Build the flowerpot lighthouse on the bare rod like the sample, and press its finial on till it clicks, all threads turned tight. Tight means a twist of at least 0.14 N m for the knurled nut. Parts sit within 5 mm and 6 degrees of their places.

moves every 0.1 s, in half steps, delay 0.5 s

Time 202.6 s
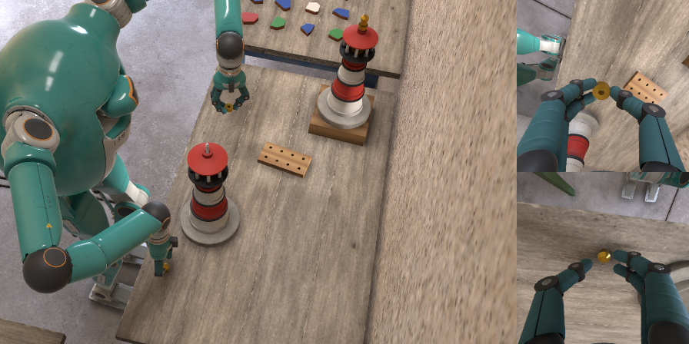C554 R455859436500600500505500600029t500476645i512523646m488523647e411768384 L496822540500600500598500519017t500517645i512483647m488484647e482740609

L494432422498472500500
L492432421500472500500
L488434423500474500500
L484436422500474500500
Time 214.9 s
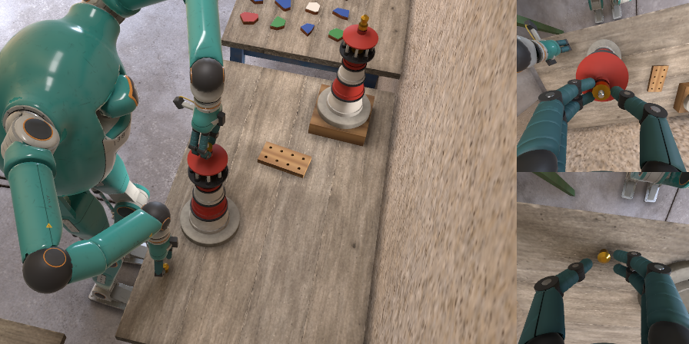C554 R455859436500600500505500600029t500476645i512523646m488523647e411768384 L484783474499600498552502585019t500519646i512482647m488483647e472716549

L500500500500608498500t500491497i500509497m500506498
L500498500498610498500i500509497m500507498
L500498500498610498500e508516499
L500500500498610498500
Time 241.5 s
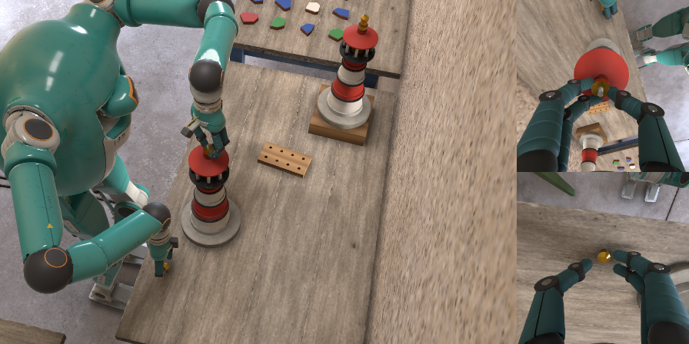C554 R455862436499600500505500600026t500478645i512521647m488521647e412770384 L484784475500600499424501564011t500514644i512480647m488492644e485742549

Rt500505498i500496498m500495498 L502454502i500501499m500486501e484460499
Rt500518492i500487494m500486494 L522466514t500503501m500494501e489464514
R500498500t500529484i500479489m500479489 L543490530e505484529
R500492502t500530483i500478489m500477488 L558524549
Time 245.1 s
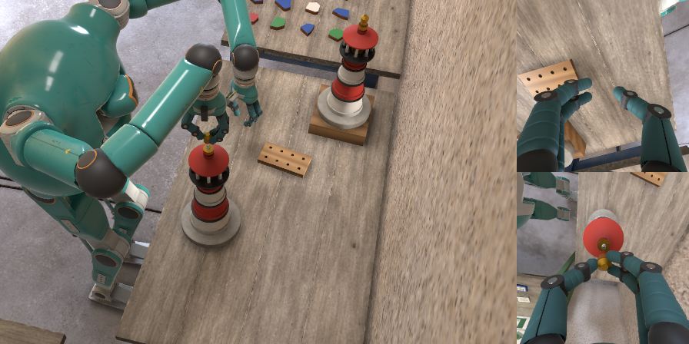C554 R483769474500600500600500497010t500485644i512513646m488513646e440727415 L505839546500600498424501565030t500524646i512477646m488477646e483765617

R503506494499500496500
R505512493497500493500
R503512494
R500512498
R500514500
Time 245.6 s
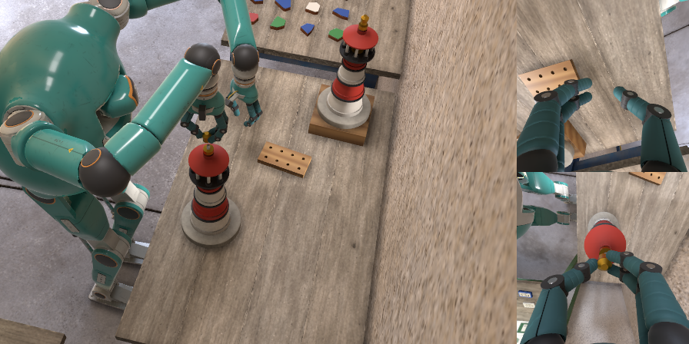C554 R482771476500600500600500495010t500485644i512513646m488513646e441728415 L505839546500600498424501565030t500524646i512477646m488477646e482765617

R500518500
R500516500
R500514500
R500514500
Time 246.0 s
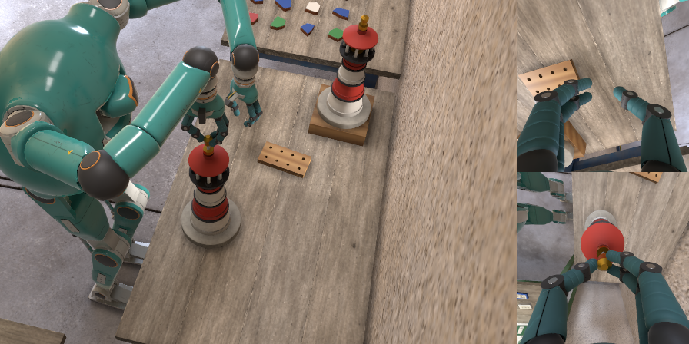C554 R483774474503600499600497495010t500485644i512513646m488513646e440729414 L505839546500600498424501565030t500524646i512477646m488477646e482765617

R500520500500500500500
R500524500
R500528500
R500528500
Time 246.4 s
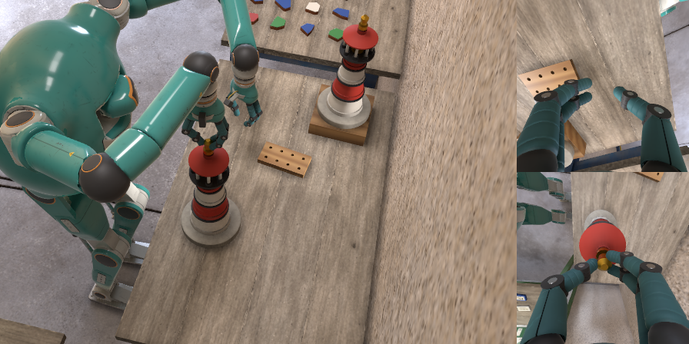C554 R483777474503600499600497495010t500485644i512513646m488513646e441730413 L505839546500600498424501565030t500524646i512477646m488477646e482765617

hold
hold
R502516500
R500504500
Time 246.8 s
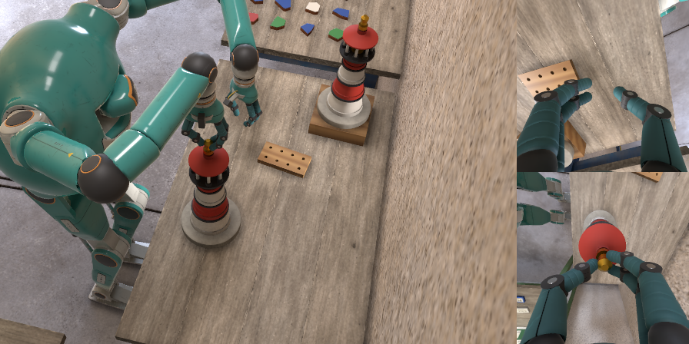C554 R483777475504600499600496495010t500486643i512513646m488513646e440730413 L504839546500600498424501565030t500524646i512477646m488477646e482765617

R500500500
R500496500
R500496500
hold
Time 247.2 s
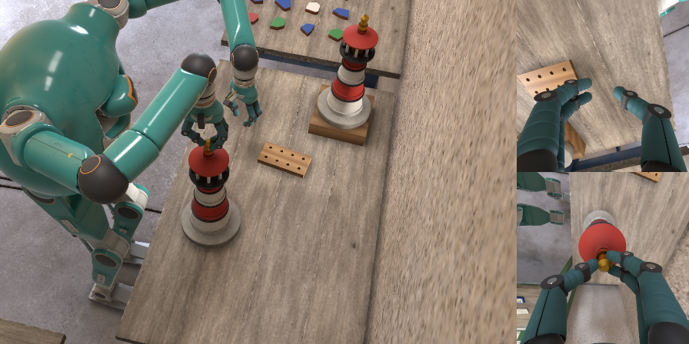C554 R483777475504600499600496495010t500486643i512513646m488514646e441730413 L504839546500600498424501565030t500524646i512477646m488477646e483765617

hold
hold
R500496500t500522489i500482492m500481492
Rt500508497i500494498m500493498
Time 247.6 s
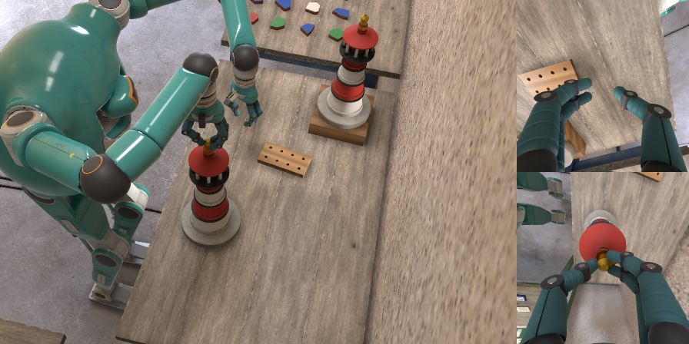C554 R483777475503600499600497495010t500486644i512513646m488514646e441730413 L505839546500600498424501565030t500524646i512477646m488477646e483765617

R500494500t500499500i500501500m500501500
Rt500498500i500502500m500502500
R500488500t500497499i500503499m500503499
R500480500t500497499i500503499m500503499
R500468500t500487501i500514500m500513500
R500458498t500479502i500522501m500521501e493480507
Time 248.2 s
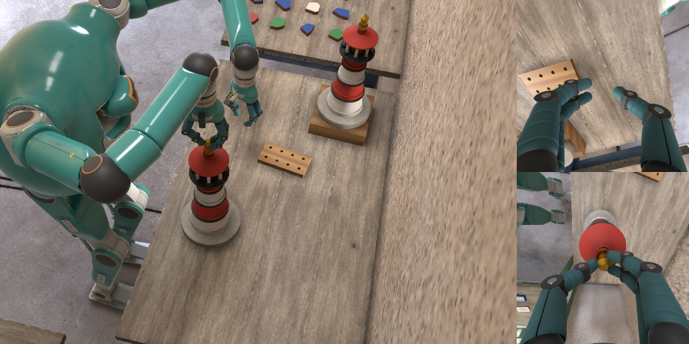C554 R483777474503600499600497495012t500485644i512513646m488514647e441730413 L505838546500600498424501565030t500524646i512477646m488477646e482765617

R506462479t500482502e488482500
R514482458m500512500
R520514437
R524540425
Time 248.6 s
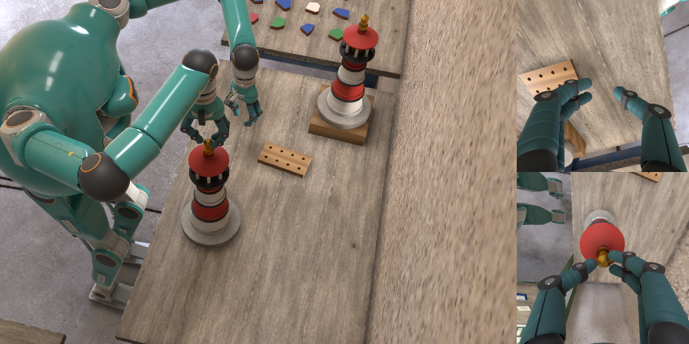C554 R483773474503600499600497495019t500481644i512517646m488518646e440728414 L505838546500600498424501565030t500524646i512477646m488477646e482765617

R524556423
R524560425
R521562427
R521564427
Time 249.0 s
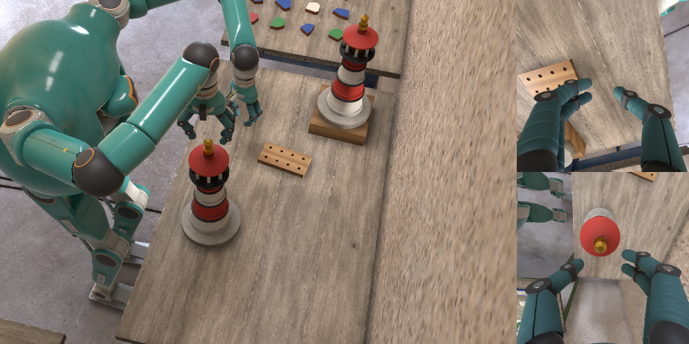C554 R485767468503600499600497495057t500462646i512537647m488537647e437728411 L505839546500600498424501565030t500524646i512477646m488477646e483765617

R523564427t500499500e480528474
R523562429
R521562429
R521566429
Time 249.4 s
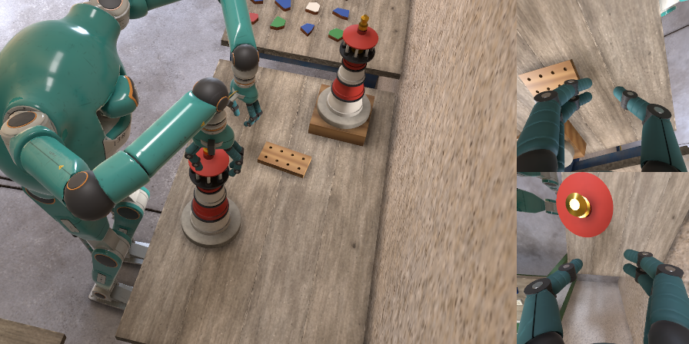C554 R491779452503600499600497495059t500462646i512538647m488538647e433736402 L505839546500600498424501565030t500524646i512477646m488477646e483765618

R523558431
R520552437
R515542450
R511528463
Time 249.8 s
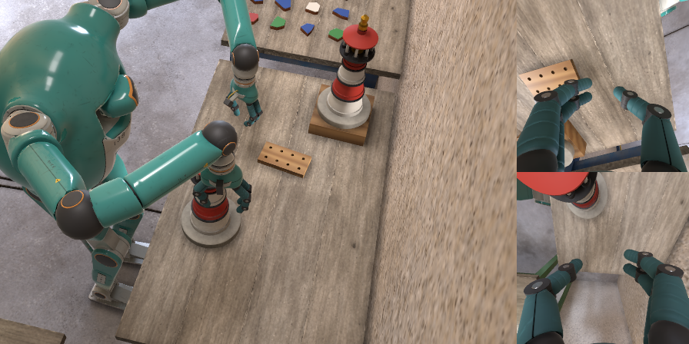C554 R496795434503600499600497495060t500461646i512538647m488538647e430743397 L505839546500600498424501565030t500524646i512477646m488477646e482765617

R508514479
hold
hold
hold
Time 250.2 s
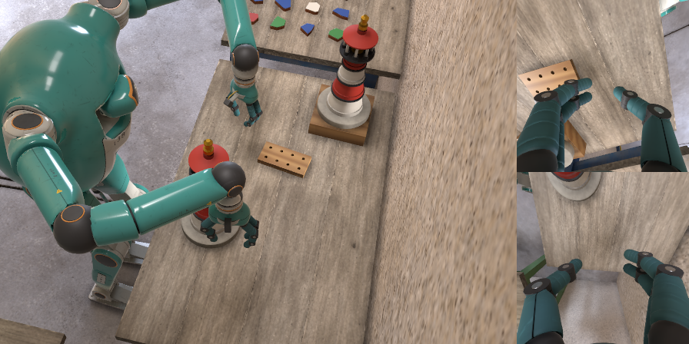C554 R500805422503600500600497495060t500461646i512538647m488538647e428749395 L505839546500600498424501565030t500524646i512477646m488477646e482765617

hold
hold
hold
hold
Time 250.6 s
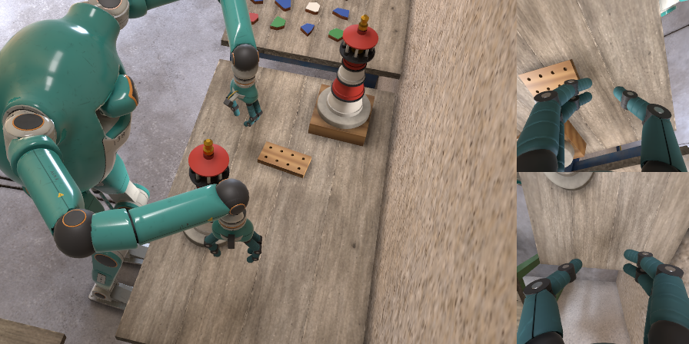C554 R502808418503600500600497495060t500461646i512538647m488538647e428750394 L505839546500600498424501565030t500524646i512477646m488477646e482765617

hold
hold
hold
hold
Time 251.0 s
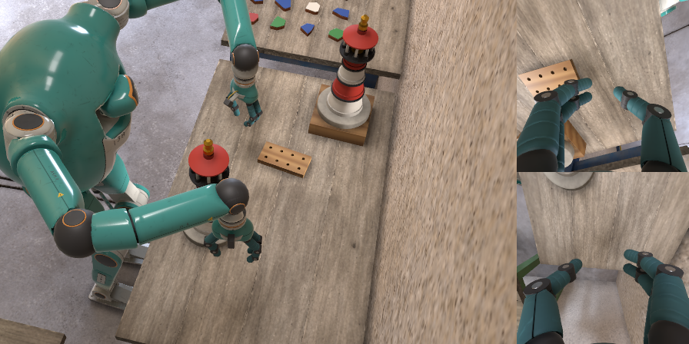C554 R501808418503600499600496495060t500461646i512538647m488538647e428749394 L505839546500600498424501565030t500524646i512477646m488477646e482765617

hold
hold
hold
hold
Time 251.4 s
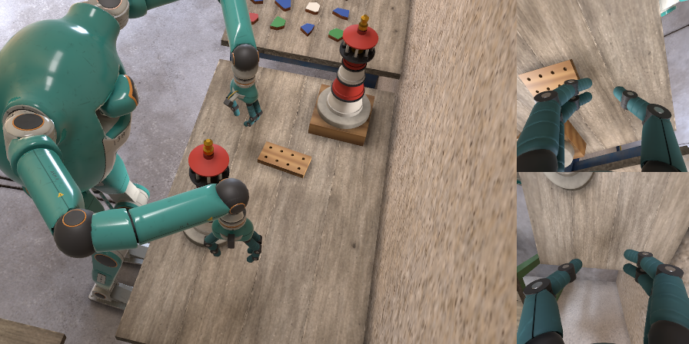C554 R501808418504600499600496495060t500461646i512538647m488538647e428749394 L505839546500600498424501565030t500524646i512477646m488477646e482765617

done
